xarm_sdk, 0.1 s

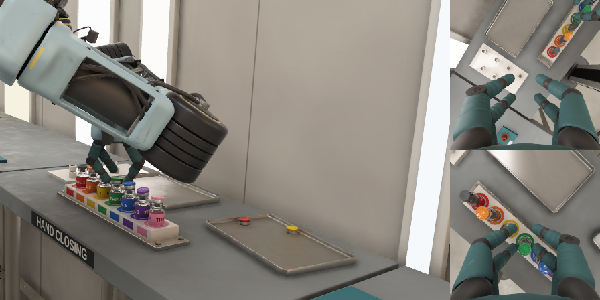R 434 5 83, 28 22 -93, 61 -79 0, 24, tips 19 -20 131, 19 20 131, -19 20 131, -19 -20 131. L 478 264 205, 12 -23 -97, -87 -50 1, 31, tips 19 24 131, 19 -24 131, -19 -24 131, -19 24 131. Base. Camera -165 -859 332, 70 69 -18, 71 -70 7
right.set_servo_cartesian([433.9, 4.7, 83.2, 179.9, -20.8, 37.7])
right.set_gripper_position(180)
right.move_thumb(18.6, -20.3, 131.3)
right.move_index(18.6, 19.5, 131.2)
right.move_middle(-18.6, 20.1, 131.4)
right.move_ring(-18.6, -20.2, 130.9)
left.set_servo_cartesian([477.7, 263.9, 204.9, 179.5, -15.2, -60.0])
left.set_gripper_position(239)
left.move_thumb(18.6, 23.8, 131.0)
left.move_index(18.6, -23.8, 131.0)
left.move_middle(-18.6, -23.6, 130.8)
left.move_ring(-18.6, 23.6, 131.1)
base.move(0.0, 0.0, 0.0)

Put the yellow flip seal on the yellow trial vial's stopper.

right.set_servo_cartesian([433.8, 4.8, 92.7, 179.9, -20.8, 37.7])
right.set_gripper_position(182)
right.move_thumb(18.6, -20.4, 131.3)
right.move_index(18.6, 19.8, 131.1)
right.move_middle(-18.6, 20.0, 131.5)
right.move_ring(-18.6, -20.8, 130.9)
left.set_servo_cartesian([477.6, 264.0, 204.9, 179.5, -15.2, -60.0])
left.set_gripper_position(238)
left.move_thumb(18.6, 24.1, 131.0)
left.move_index(18.6, -23.6, 131.0)
left.move_middle(-18.6, -24.0, 130.8)
left.move_ring(-18.6, 24.1, 131.1)
base.move(-0.2, 0.2, 0.0)
